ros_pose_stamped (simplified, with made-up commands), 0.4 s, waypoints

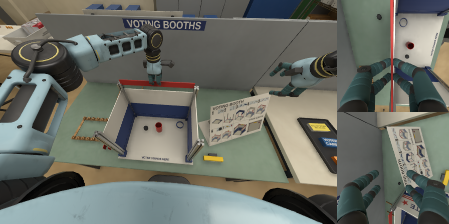R 487 -398 478, 52 -7 -85, -85 0 -52, 56, tips 19 -37 131, 19 36 131, -19 36 131, -19 -36 131. L 582 99 368, 3 0 -100, -100 1 -3, 0, tips 19 5 130, 19 -8 130, -19 -8 130, -19 5 130. Base. Camera 125 3 777, 55 4 -83, 7 -100 0
right_pose: {position: {x: 0.4874, y: -0.3978, z: 0.4781}, orientation: {x: -0.673, y: 0.687, z: -0.217, w: 0.168}}
right_gripper: {position: 0.0565}
right_thumb: {thumb_x: 0.0191, thumb_y: -0.0366, thumb_z: 0.1309}
right_index: {index_x: 0.0186, index_y: 0.0361, index_z: 0.1308}
right_middle: {middle_x: -0.0186, middle_y: 0.0362, middle_z: 0.1312}
right_ring: {ring_x: -0.0186, ring_y: -0.0362, ring_z: 0.1309}
left_pose: {position: {x: 0.5820, y: 0.0988, z: 0.3678}, orientation: {x: -0.704, y: 0.710, z: -0.010, w: 0.012}}
left_gripper: {position: 0.0000}
left_thumb: {thumb_x: 0.0186, thumb_y: 0.0049, thumb_z: 0.1299}
left_index: {index_x: 0.0186, index_y: -0.0083, index_z: 0.1300}
left_middle: {middle_x: -0.0186, middle_y: -0.0081, middle_z: 0.1301}
left_ring: {ring_x: -0.0186, ring_y: 0.0051, ring_z: 0.1301}
base: {forward: 0.0000, left: 0.0000, turn_left: 0.000}

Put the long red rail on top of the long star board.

right_pose: {position: {x: 0.4874, y: -0.3978, z: 0.4781}, orientation: {x: -0.673, y: 0.687, z: -0.217, w: 0.169}}
right_gripper: {position: 0.0569}
right_thumb: {thumb_x: 0.0191, thumb_y: -0.0371, thumb_z: 0.1309}
right_index: {index_x: 0.0186, index_y: 0.0363, index_z: 0.1307}
right_middle: {middle_x: -0.0186, middle_y: 0.0363, middle_z: 0.1311}
right_ring: {ring_x: -0.0186, ring_y: -0.0370, ring_z: 0.1309}
left_pose: {position: {x: 0.5796, y: 0.0944, z: 0.3679}, orientation: {x: -0.704, y: 0.710, z: -0.010, w: 0.012}}
left_gripper: {position: 0.0003}
left_thumb: {thumb_x: 0.0186, thumb_y: -0.0176, thumb_z: 0.1163}
left_index: {index_x: 0.0186, index_y: 0.0287, index_z: 0.1005}
left_middle: {middle_x: -0.0186, middle_y: 0.0289, middle_z: 0.1006}
left_ring: {ring_x: -0.0186, ring_y: -0.0300, ring_z: 0.1020}
base: {forward: 0.0000, left: -0.0001, turn_left: 0.000}
